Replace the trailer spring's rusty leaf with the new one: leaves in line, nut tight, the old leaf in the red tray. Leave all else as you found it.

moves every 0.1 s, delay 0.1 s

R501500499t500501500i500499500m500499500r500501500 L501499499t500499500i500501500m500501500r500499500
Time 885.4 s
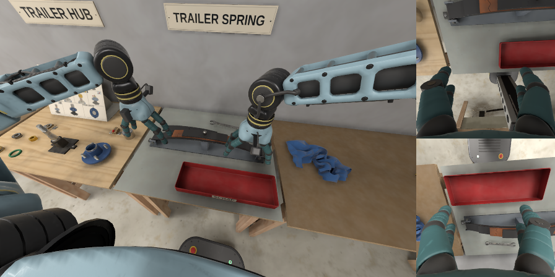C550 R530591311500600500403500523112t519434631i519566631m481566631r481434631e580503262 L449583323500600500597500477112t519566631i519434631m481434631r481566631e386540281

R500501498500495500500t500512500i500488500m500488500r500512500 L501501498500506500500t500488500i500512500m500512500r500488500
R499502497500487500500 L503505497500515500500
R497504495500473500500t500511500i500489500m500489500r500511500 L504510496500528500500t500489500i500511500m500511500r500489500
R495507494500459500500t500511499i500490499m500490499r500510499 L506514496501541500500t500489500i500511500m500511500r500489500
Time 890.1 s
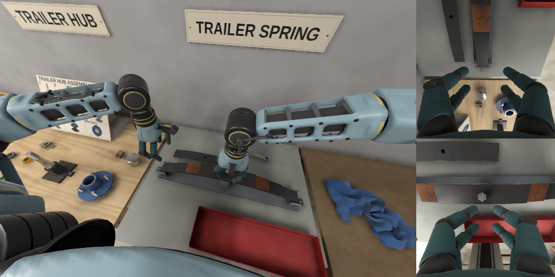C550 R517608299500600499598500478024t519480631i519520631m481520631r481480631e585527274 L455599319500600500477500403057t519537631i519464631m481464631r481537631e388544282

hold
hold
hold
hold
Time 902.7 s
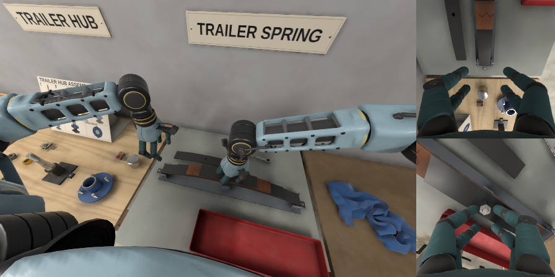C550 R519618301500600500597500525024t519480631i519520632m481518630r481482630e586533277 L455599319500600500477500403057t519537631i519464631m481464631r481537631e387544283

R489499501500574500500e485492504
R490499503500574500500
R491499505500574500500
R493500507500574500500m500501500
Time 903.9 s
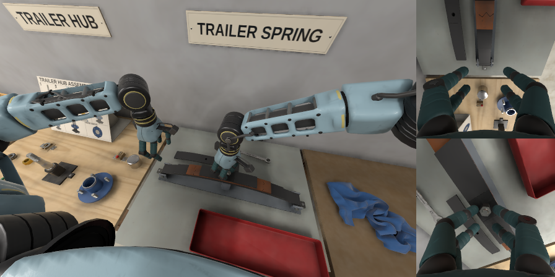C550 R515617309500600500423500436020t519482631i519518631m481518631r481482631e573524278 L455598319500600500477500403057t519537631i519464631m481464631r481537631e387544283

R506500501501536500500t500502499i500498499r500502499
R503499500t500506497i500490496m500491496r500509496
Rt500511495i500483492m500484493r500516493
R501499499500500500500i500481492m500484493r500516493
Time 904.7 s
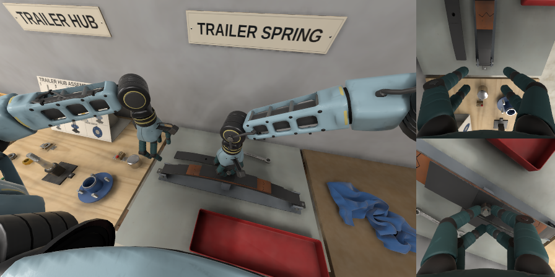C550 R516617310500600500406500466012t519487630i519514630m481506627r481495628e572521277 L455598319500600500477500403057t519537631i519464631m481464631r481537631e387544283

R492499491500430500500t500508497i500485494m500495498r500505498
R494499489500427500500i500486495
R496499488500426500500t500507497i500487495m500496498r500504498
R498499487500426500500t500507498i500488496m500497499r500503499
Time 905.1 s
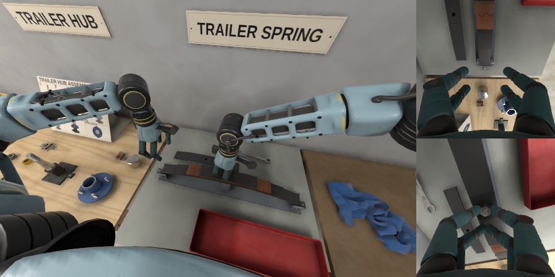C550 R513617307500600500462500408012t519486630i519514631m481507628r481494628e574525279 L455598319500600500477500403057t519537631i519464631m481464631r481537631e387544283

R501499486500426500500i500489496e508509501
R504499487500426500500t500507498m500498499r500502499e510506499
R506499488500426500500i500490496
R508499489500426500500t500506498i500492497m500499500r500501500
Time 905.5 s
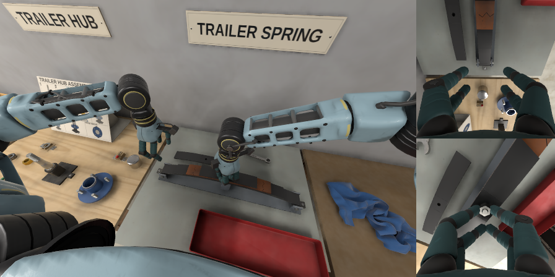C550 R514617303500600500549500413012t519485631i519514631m481507628r481494628e578528279 L455599319500600500477500403057t519537631i519464631m481464631r481537631e387544283

R510499491500426500500
R511499493500427500500i500493497m500499500r500500499
R512500496500427500500t499505498m500500499r500500499
R512499498500426499500m500501500e511506497
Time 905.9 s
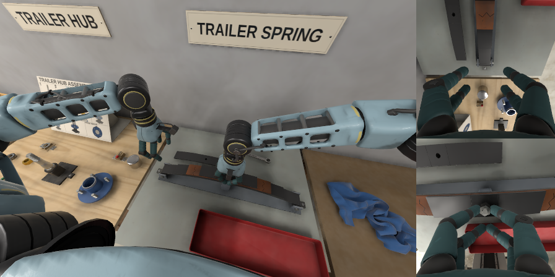C550 R517617301500600500599501484013t519485631i519514631m481508628r481493628e583531278 L455598319500600500477500403057t519537631i519464631m481464631r481537631e387544283

R512499501500426499500e510506497
R512499503500426500500t500506498i500490496m500498499r500502499e509506497
R510499505500426500500t500507497i500488495m500496498r500504498e508508498
R508499507500426500500i500487495m500495498e506508499
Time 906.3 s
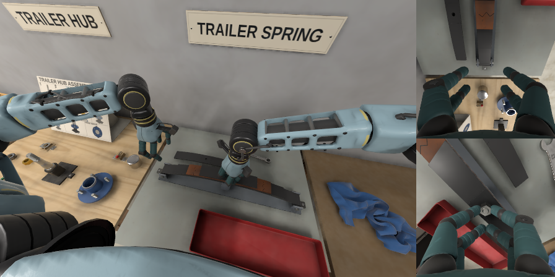C550 R521617302500600500574500567013t519486630i519515631m481508628r481493628e587534277 L455598319500600500477500403057t519537631i519464631m481464631r481537631e387544283

R506499509500426500500t500507498r500504499e502508501
R504499510500426500500i500486494m500495498r500505498
R501499510500426500500t500507498i500485494
R498500509500426500500i500486495r500504499
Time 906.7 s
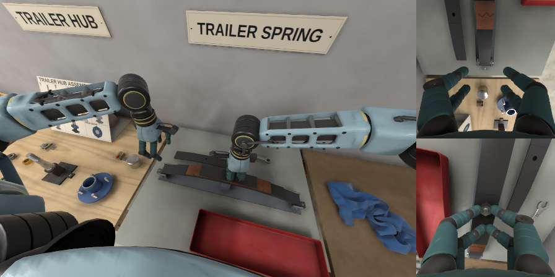C550 R522617305500600500493500600012t519486631i519515631m481507628r481494627e589536277 L455598319500600500477500403057t519537631i519464631m481464631r481537631e387544283

R496499509500426500500t500506498i500487495m500497499r500503499
R497499505500453500500t500503499i500494498m500498500r500501500
R501499498501501500500t500499500i500499500m500499500r500500499e499497500
R505500493501544500500t500498500i500502500m500502500r500498500e503493497
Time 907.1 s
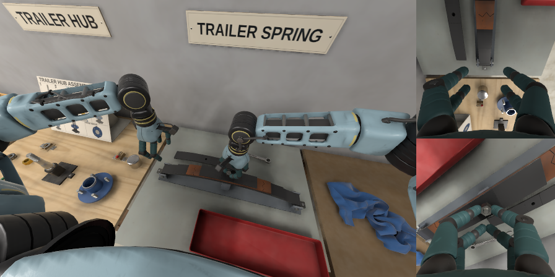C550 R521617308500600499428501570013t519486631i519516631m481508628r481494628e588540278 L455599319500600500477500403057t519537631i519464631m481464631r481537631e387544283

R506500489500567500500t500496500i500504500m500504500r500496500e504491496
R504500488500573500500t500496500i500504500m500505500r500496500
R501499487500574500500
R499499488500574500500m500502500
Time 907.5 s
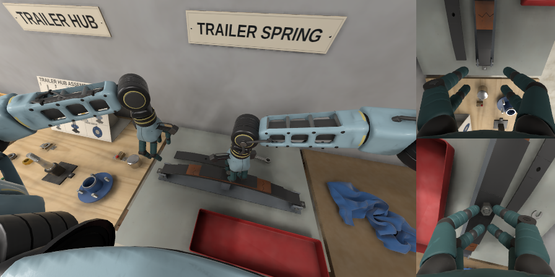C550 R522617306500600500485500599021t519483631i519519631m481511628r481491628e589537277 L455598319500600500477500403057t519537631i519464631m481464631r481537631e387544284

R496500488500574500500t500499500m500504501r500494501
R494500490500574500500m500506502r500493502e494491501
R492499491500574500500t500499500m500506502r500493502
R491499493500574500500r500495502
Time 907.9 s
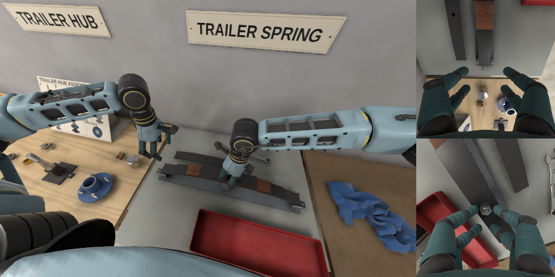C550 R521617302500600500568500573023t519481631i519520631m481515629r481486629e588535277 L455598319500600500477500403057t519537631i519464631m481464631r481537631e387544283

R489499495500574500500m500503501
R489500498500574500500r500498501
R489500501501574500500r500498501e485492504
R490500503501574500500e485490503
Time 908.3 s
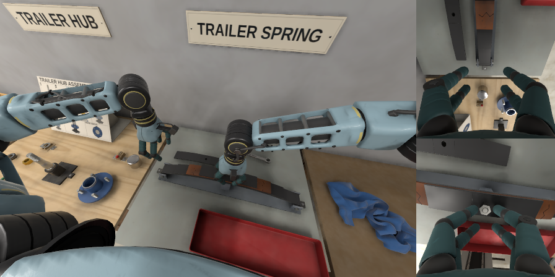C550 R517617301500600500598500481024t519480631i519520631m481519631r481481631e584532278 L455598319500600500477500403057t519537631i519464631m481464631r481537631e387544284

R491499506501574500500e484490503
R493499508500574500500e486491502
R495499509500574501500
R498499510500573500500
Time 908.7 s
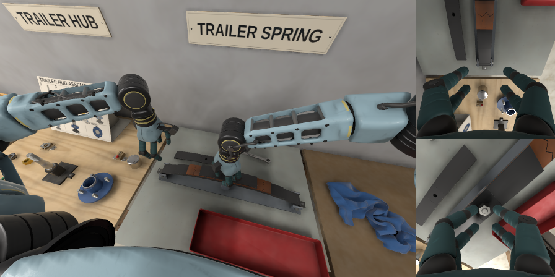C550 R514617303500600500546500411024t519480631i519520631m481519631r481480631e579529279 L455599319500600500477500403057t519537631i519464631m481464631r481537631e387544284

R501500511500574500500
R503499510500574500500
R505499509501574500500
R507499508501573500500t500504500i500494500m500496500r500505500
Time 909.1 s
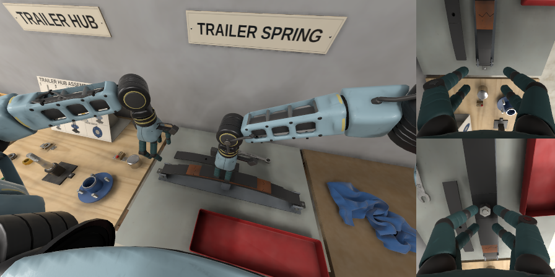C550 R514617307500600500459500409024t519480631i519520631m481519631r481480631e575526279 L455598319500600500477500403057t519537631i519464631m481464631r481537631e387544283

R509500507500573500500e493487496
R509500504500560500500t500504501i500494500r500505500e495489496
R506499502500537500500t500501500i500497499m500499500r500502499e497493498
R503499500t500505498i500490496m500492497r500509497e499497499
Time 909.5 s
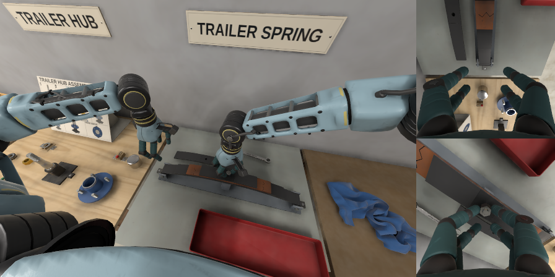C550 R516617310500600500406500467016t519484631i519516632m481516631r481485631e573522278 L455598319500600500477500403057t519537631i519464631m481464631r481537631e387544284

Rt500510495i500482492m500484493r500516493
Rt500511495i500481491m500483492r500516492
Rt500511496i500481492m500487495r500512495
R499499497500486500500m500492497
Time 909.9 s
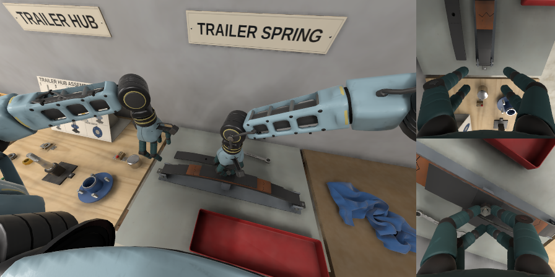C550 R516617310500600500403500474012t519486630i519514631m481506627r481495627e573521277 L455598319500600500477500403057t519537631i519464631m481464631r481537631e387544283

R496499496500462500500i500482492r500508497
R493499493500441500500t500509497i500483493m500493497
R493499491500430500500i500484493m500494497r500506497
R494499489500427500500t500508497i500485494m500495498r500505498
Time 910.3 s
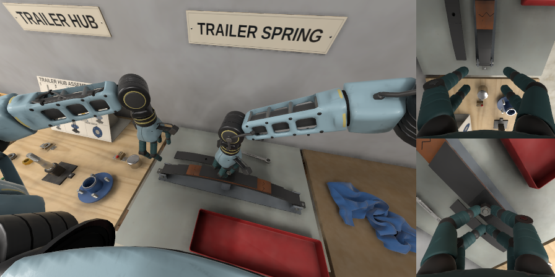C550 R515617309500600500426500433012t519486630i519514631m481506628r481495628e574523278 L455598319500600500477500403057t519537631i519464631m481464631r481537631e387544283

R496499488500426500500t500507497i500486494m500496498r500504498
R499499487500426500500t500507498i500487495m500497499r500503499
R501499487500426500500i500488496
R504499487500426500500m500497499e511507499
